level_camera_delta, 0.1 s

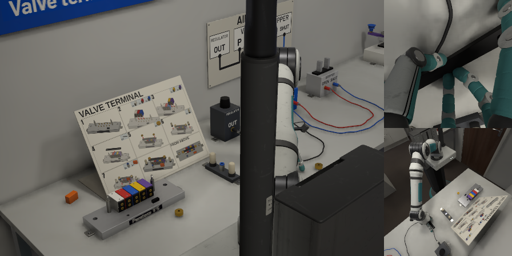R 247 921 1560, 0 100 0, -73 0 -68, 16, tips 0 -17 146, 91 -30 144, 8 14 145, -8 13 145, -100 -32 140. Base. Camera 935, -2 45 89, 100 3 0

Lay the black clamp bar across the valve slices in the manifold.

R500495500500500500485t500520488i498500501m494485491r506485491l500500500 B500500500
